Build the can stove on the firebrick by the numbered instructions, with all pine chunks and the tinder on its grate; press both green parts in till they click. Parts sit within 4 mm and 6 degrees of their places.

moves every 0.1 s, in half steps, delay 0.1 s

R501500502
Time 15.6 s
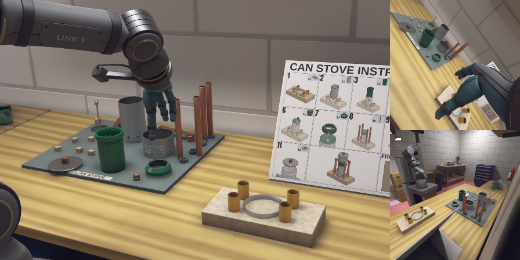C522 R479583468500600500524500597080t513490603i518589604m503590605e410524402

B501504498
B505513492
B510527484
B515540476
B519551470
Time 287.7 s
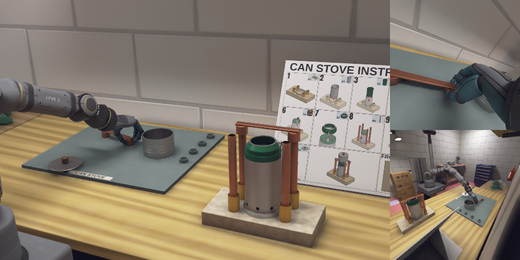C522 R444636585501591541589480541018t513525604i518559606m503553605e385572491

Rt499498500i500502500m500503500
Rt500493500i500505500m500506501
Rt500491500i500507500m500508501
Ri500503500
Rm500504500
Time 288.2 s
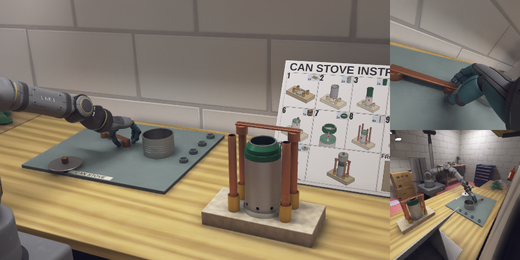C522 R443636584501592540589481541033t512517605i517565606m503561605e382570490

hold
R502496499i500499500
R502478499
R502460499498498501500
R502452499495486503500
R501454502491474504500t500501500i500498500
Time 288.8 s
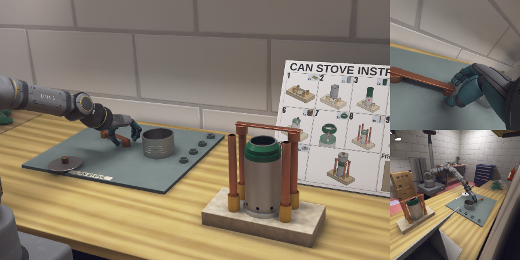C522 R443634584501592540589481541036t512515604i517564606m503564605e382569490

R499456507487462504500t501505499i500495499m500498499
R494456512484456503500t500502500i500498500m500498500
R488454517480452501500t501505500i500496500
R482456522479454497500t500499500i500501500
R474462533475462490500t500499500
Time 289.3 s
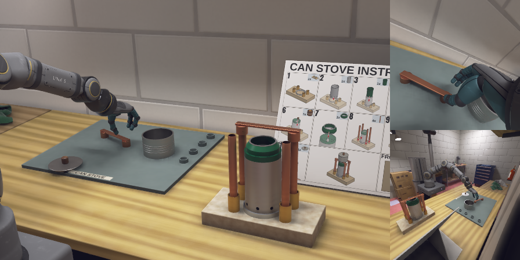C522 R441626585491595531578487561030t513518604i517561606m503562605e394557487

R465474542473474482500
R460494546474494475500
R456510543478510473500
R466518534485518474500
R474520524490518480500
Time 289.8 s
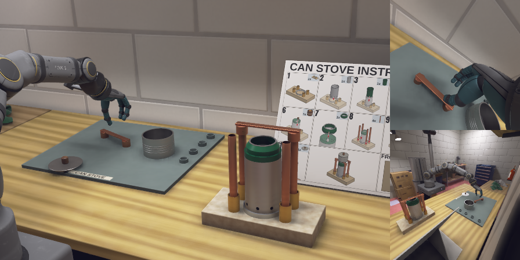C522 R436622592499599513567491574032t513517604i517562605m503562605e396565491

R486516511496512487500
hold
hold
hold
hold
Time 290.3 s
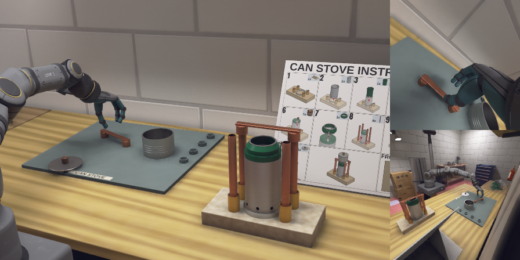C522 R432625595509599509572488569032t513517604i517562605m503562605e395575494

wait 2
R504510500
R505522502
R506536504
R506542504t500502500i500497500m500497500
R506542504t500504500i500495500m500495500
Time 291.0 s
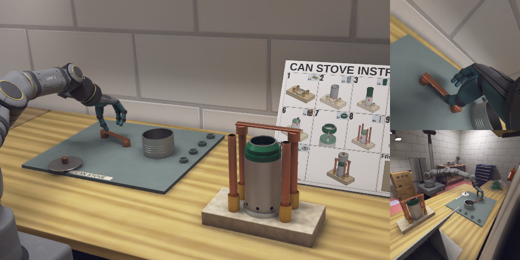C522 R433629595509599509571488569031t513517604i517562605m503562605e395577494

R505536502t500504500i500495500m500495500
R504524500t500504500i500495500m500495500
Rt500504500i500495500m500495500
Ri500495500m500495500
Rt500504500i500495500m500495500
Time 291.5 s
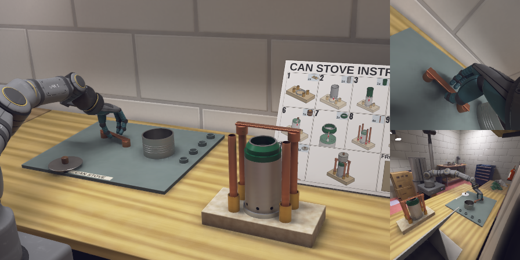C522 R433634596509599509572488569018t513523604i517554605m503554605e396580495

Rt500504500i500494500m500495500
Rt500504500i500494500m500495500
Rt500499500i500497500m500499500
Rt500505498i500497498m500499498
Rt501511497i500494497m501497498
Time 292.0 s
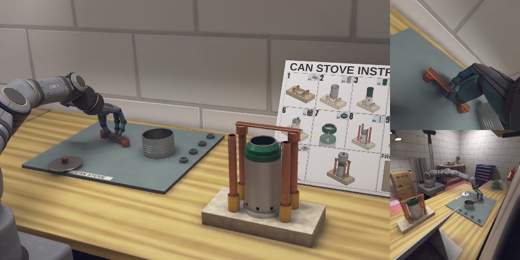C522 R433634596509599509571488569012t513524605i518549606m503549606e396580495

Rt501515495i500492496m501496498
Rt501514496
Ri499492497
R502486499
R502474499
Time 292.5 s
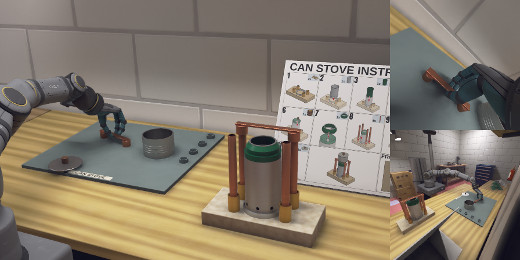C522 R433634596509599509572488569009t513527604i518548605m504549605e396580495

R502454499
R502442499
R502442499
R502450499
R502468499
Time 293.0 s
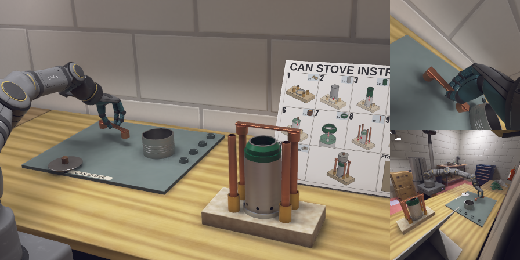C522 R434626596509599509572488569009t513527604i517549605m504549605e397577495

hold
R500492500498500501500
hold
R501498497
hold
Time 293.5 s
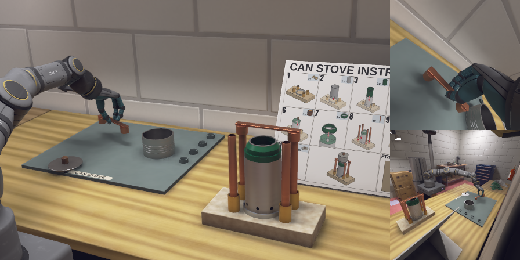C522 R433623596509599508572488569009t513527604i517549605m504549605e398577495

hold
hold
R512482488500498500500
R524466475500496500500
R544446450500492500500
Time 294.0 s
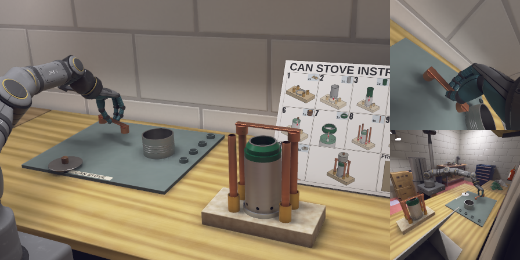C522 R434622595509599508571488569009t513527604i517549605m504549605e398576494

R563436427500488500500
R577430407500486500500
R585430396500484500500
R589432390500484500500e525388428
R593434389500484500500
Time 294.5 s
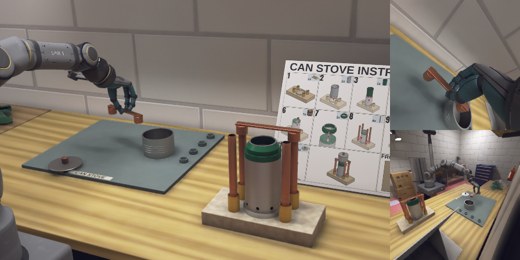C522 R447610581508599509565488575009t513527604i517549605m504549605e395555486

R595438388498484501500
R595438389498486501500
R597442389498486501500
R597442389497488499500
R596446387497488499500
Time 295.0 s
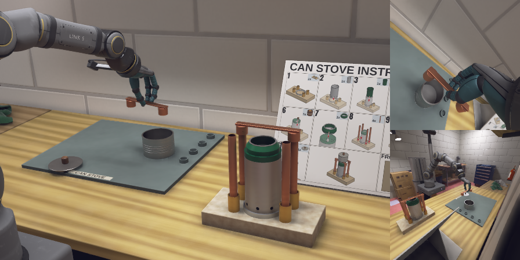C522 R465599560507599510558488581009t513527604i517549605m504549605e404538471

R596448387499488498500t502513496
R595450385500488500500
R595452383500490500500
R594450381497490499500
R593452380497492499500
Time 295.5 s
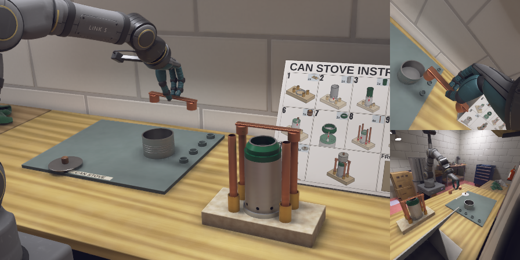C522 R483589538506599510551488585009t513527604i517549605m504549605e413531457

R590454379497492499500
R589458377499494498500
R587464376499494498500
R585468372
R584478371499496498500
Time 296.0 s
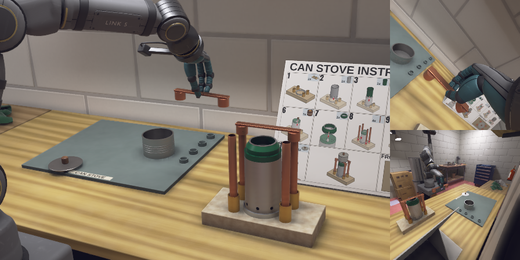C522 R500581514507599509547489588009t514527604i517549605m504549605e418529449

R582484367497496499500
R582494367
R580502366
R575512370499498498500
R570520377e554524492
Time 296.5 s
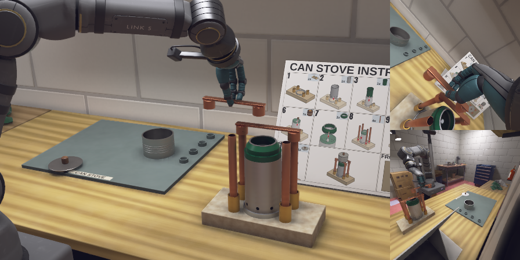C522 R516579488507599508545489589009t514527604i517549605m504549605e426531445

R553528403499498498500
R537530433
R518524464
hold
hold
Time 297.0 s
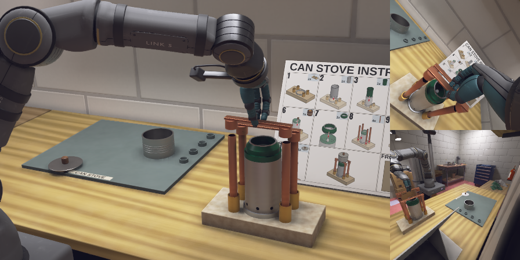C522 R525584473508599508544489589009t514527604i517549605m504549605e434534444

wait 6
R499500503
hold
hold
hold
hold
R501506502499496498500
R501512502499494498500
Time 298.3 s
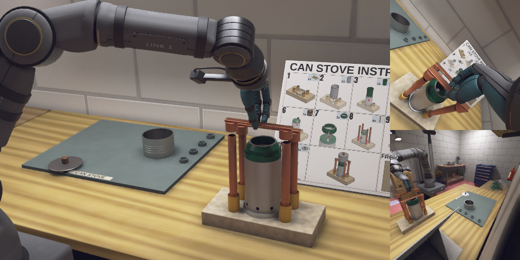C522 R525584473508599508544489589009t514527604i517549605m504549605e434534444

R501518502
R501518502499496498500
R500518500
R500520500
R500520500
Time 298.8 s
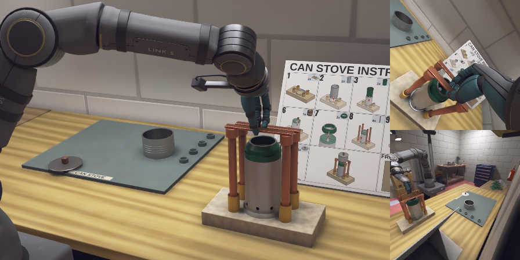C522 R525588473509599508541489590009t514527604i517549605m504549605e435535444

R499522503t501510497i500494498m500497499
R499516503t500503499i500498499m500499499
Rt500499500i500501500m500501500
Rt500499500i500501500m500501500
Rt500498500i500502500m500502500
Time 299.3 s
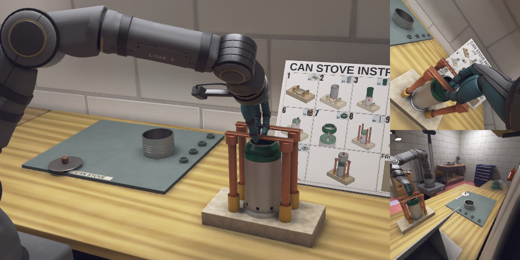C522 R525591473509599508541489591012t513525604i518550605m504550605e435535444

Rt500498500i500502500m500503500
Rt500495500i500506500m500507500
Rt500496500i500506500
Rt500498500
hold
hold
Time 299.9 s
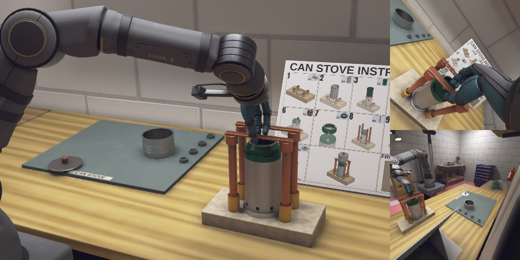C522 R525591473509599508541489591023t513521604i518557605m504557605e435535444

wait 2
R500480500
R496460506
R478450533498504501500
R454452566498506501500t500497500i500503500m500503500
R432468597496510502500t500492500i500509500m500509500
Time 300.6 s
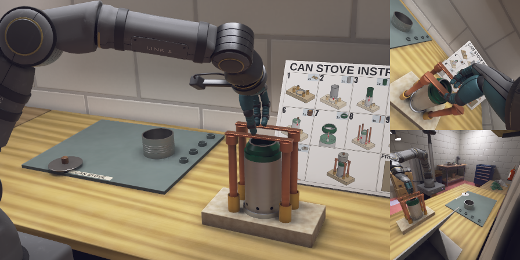C522 R524586475509599507542490590024t513521604i518557605m504558605e434534444

R420482614496510502500t500486500i500514500m500514500
R415496623497510504500t500483500i500517500m500517500
R414506626497510504500t500482500i500518500m500517500
R415516628497510504500t500482499i500514500m500517500
R416526629497510504500t500482496i500516496m500517497
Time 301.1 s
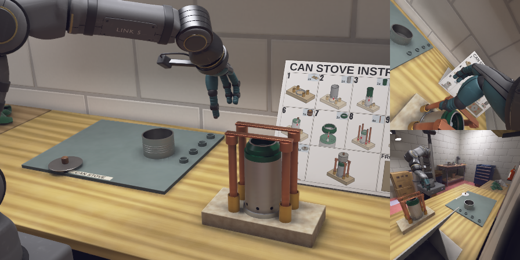C522 R508584497508600505548492587068t513500605i518580606m504580606e422529446

R420536628497510504500t500484494i500515493m500517494
R424542628497508504500m500511495
R426546627497508504500
R429548628
R429548630499506503500
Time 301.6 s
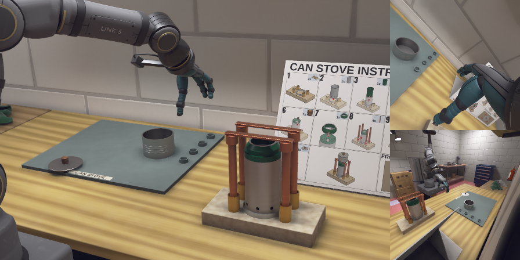C522 R493591521505600502554496584080t513481599i518597599m504598600e417529451

R431548629499506503500
R431550629500506504500
R433554628498504505500e484548586
R435560627
R438566624500502504500
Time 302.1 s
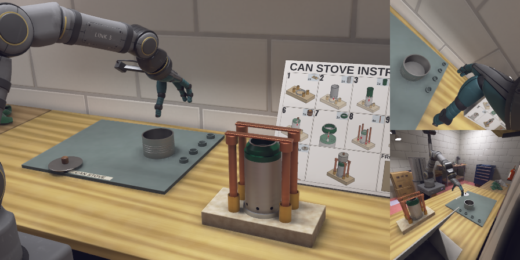C522 R480601546503600500557498582080t513481599i518598599m504599600e415535465

R441570617500502504500
R448572608
R460566586500502504500
R470554561
R483534535
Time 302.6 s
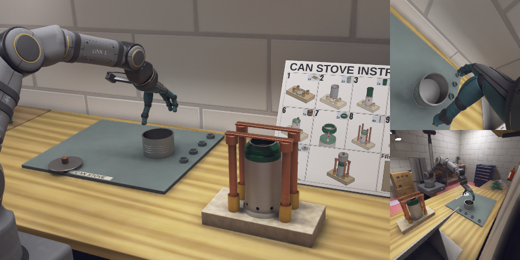C522 R469614567500600499558500582080t513481599i518598599m504599600e413548480

hold
hold
hold
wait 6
R504500498
hold
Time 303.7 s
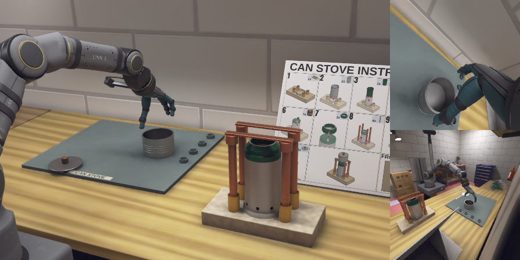C522 R468617570500600500558500581080t513481599i518598599m504599600e413552483

hold
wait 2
R499512498
R499526498
R497540499
R500548500t500503501i500499501m500497502
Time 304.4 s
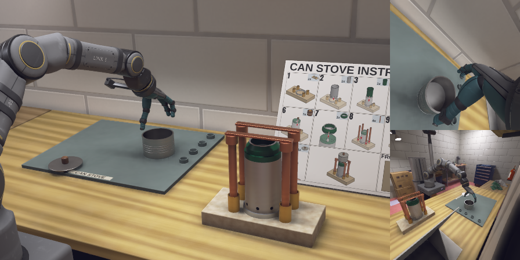C522 R468618570500600500558500581080t513481599i518598599m504599600e413553484

R500546500t500508505i500493505m500492505
R502542499t500511505i500489506m500488505
R502528499t500509504i500487505m500487503
Ri500494502m500495501
Rt500499499i500502499
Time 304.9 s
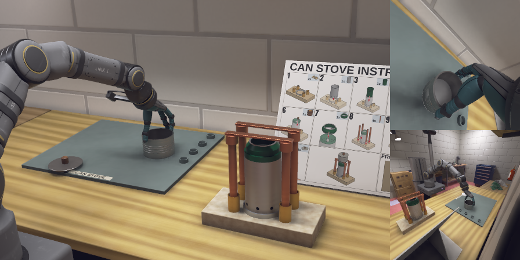C522 R468627570500600500558500581080t513490603i518588604m504587605e413555485

Rt500506501i500499500m500499500
Rt500512503i500494502m500496501
Rt500517504i499490503m500494501
hold
Rm500494500
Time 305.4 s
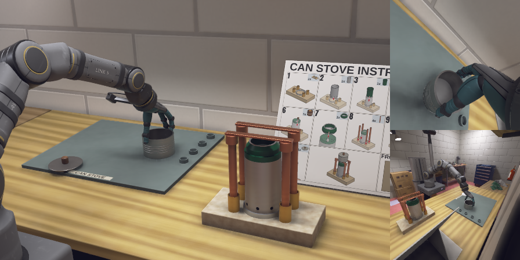C522 R468627570500600500558500581080t513491604i518588604m504587605e413555485

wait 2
Rt500515503i500492502
R500500500
R500490500
R500476500
R502456499
R502442499
R502442499
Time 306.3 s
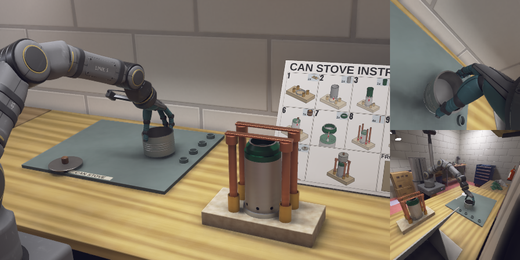C522 R467625570500600500558500581080t513491604i518588604m503586605e413555485

R502452499
R502468499
hold
hold
hold
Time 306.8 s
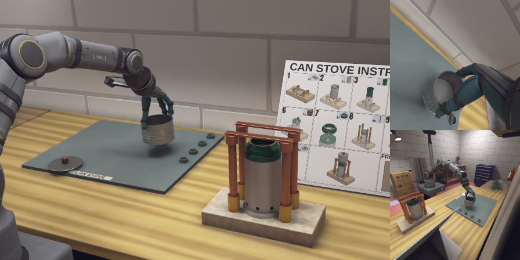C522 R468616570500600500558500581080t513491604i518588604m503586605e413552483

hold
R506482490500502500500
R515464480
R531438458500504500500
R547422437
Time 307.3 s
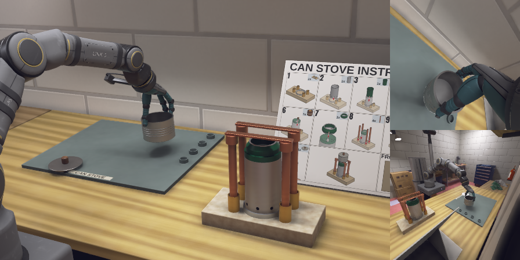C522 R469614569500600500559500581080t513491604i518588604m503586605e413551482

R561412419498504501500
R569408409499506503500
R575412402
R576414399499506503500
R577420394499506503500e516466450
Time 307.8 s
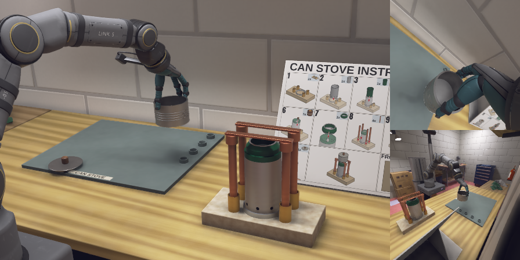C522 R480597553499600500561501579080t513491604i518588604m503586605e416542473

R577424392499508503500
R579430388498508501500
R578434387500508500500
R579436384500508500500
R578440382501508502500
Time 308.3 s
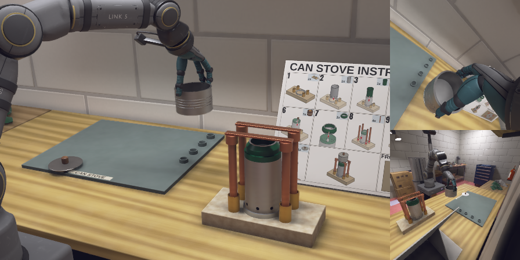C522 R495583532498600499565502576080t513491604i518588604m503586605e419536464

R580444381501510502500
R579448379500510500500
R579456378500510500500t499515503i499492502m501493501
R577464374500510500500
R575476370500512500500
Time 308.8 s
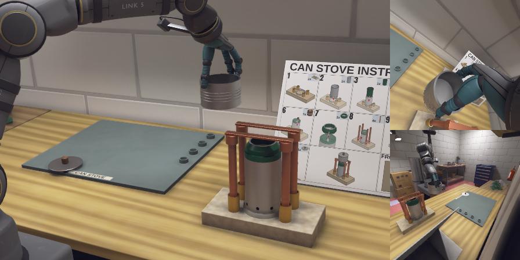C522 R510573509497600500569502572080t513491604i518588604m504586605e424534456

R574486369500512500500
R571496372500512500500
R567506381500512500500
R553518408
R538524435500506500500
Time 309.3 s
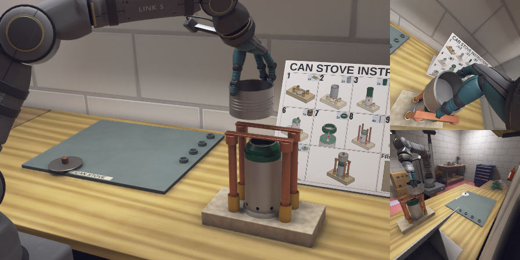C522 R524571485497600501575502566080t512491604i518588604m504586605e431535450

R519522466
hold
hold
R500500500t501515503i498493502
hold
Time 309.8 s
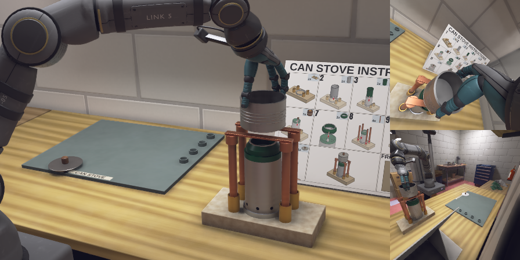C522 R528575478497600501576502565080t512491604i518588604m504586605e434536449

hold
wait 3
R499500503
hold
hold
hold
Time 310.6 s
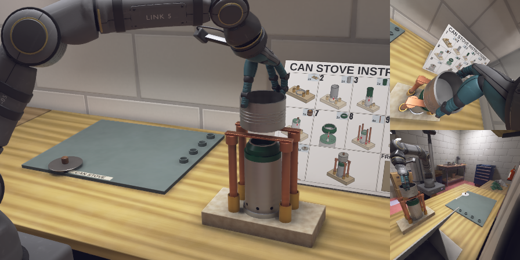C522 R528575479497600501576502565080t513491604i517588604m504587605e434536449

hold
R500506500
R500514500
R500520500499500498500
R500520500t500511502i500494502m500495501
R500514500t500503501i500498501m500498500
Rt500499500i500500499m500501500
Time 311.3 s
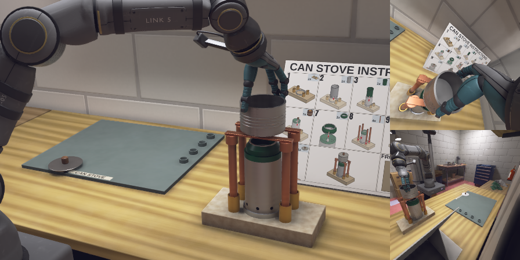C522 R528577479498600501576501565080t513491604i517589604m503587606e433535449

Rt500499500i500501499
Rt500499500i500502499m500502500
R501502502t500499500i500505498m500503500
Rt500496498i500508495m500506497
Rt500493495i500511492m500507496
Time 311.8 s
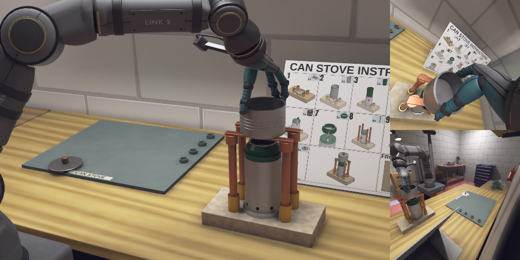C522 R528578478498600501576501565080t513487603i517591603m503590605e433535449

Rt500495497i500507495m500505497
Rt500498499i500501499
Rt501500501i500497502
Rt501501500
Rt500501500
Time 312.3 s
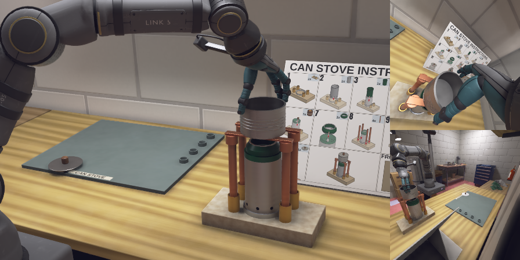C522 R528578479498600501576501565080t513482600i517596600m503595602e433535449

hold
Rt499500500
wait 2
R500478500
R494460505t500503502i500497502m500498502
R465454524500498500500t500509504i500491504m500492503
R431464547500496500500t500513504i500487504m500488503
R398480569500494500500t500513503i500488503m500488502
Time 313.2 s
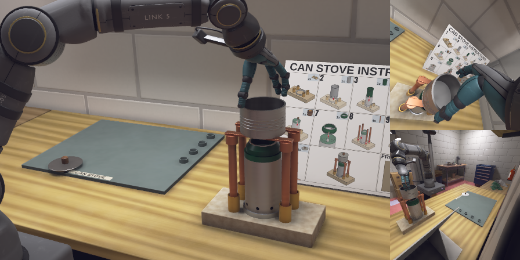C522 R527574479498600501576501565080t513486602i517592603m503593604e433535449

R381494580500492500500i500492501m500489501
R374506583500490500500t500503500i500490500m500488500
R372514584500490500500i501489500m500489500
R372520584500490500500t500502500i501489500m500488500
R369526583500490500500t500508500i500490500m500493500
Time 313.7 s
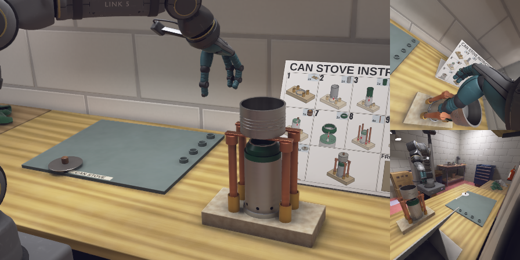C522 R505573493498600501573501569062t513499605i517574605m503574605e417527444

R371530582500490500500t500512500i500495500m500495500
R370534581500490500500t500511500i500496500m500496500
R372536580500492500500t500502500i500499500m500499500
R372538580500492500500t500503500i500495499m500497499
R372540580500492500500t500501500i500499500m500499500
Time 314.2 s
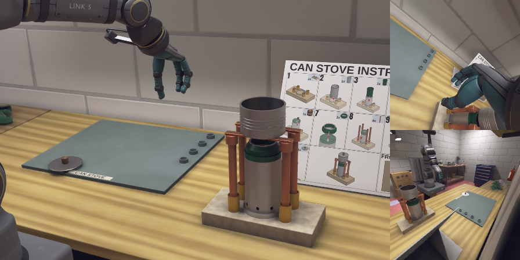C522 R480578509499600500568500573042t513510605i518564606m503565606e407524436

R372540580500490500500t500505500
R374542579500490500500t500503500i499500500m500499500
R374546579500490500500t501509499i500495499m500497499
R377552577501492502500t500501500i500501500m500500499
R377558577501492502500t500501500m500501500
